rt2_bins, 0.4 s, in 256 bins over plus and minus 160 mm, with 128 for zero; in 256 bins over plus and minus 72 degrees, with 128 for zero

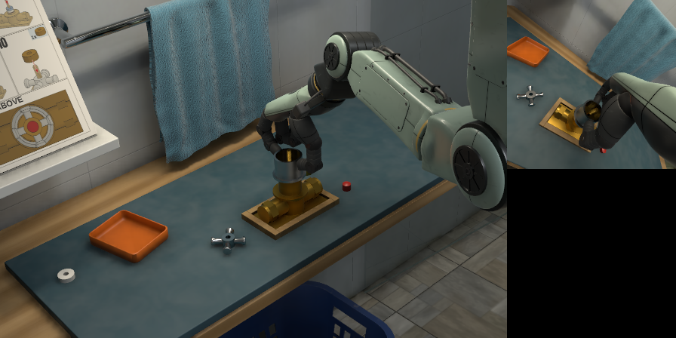R 445 -203 115, 0 0 -100, 94 -33 0, 26, tips 22 25 129, 22 87 130, 8 53 82, -13 48 73. Camera -98 792 814, 45 -72 -53, -87 -50 -6

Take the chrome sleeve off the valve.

0 128 128 166 128 128 128 230 128 128 128 128 128 128 128 129 124 128 130 125
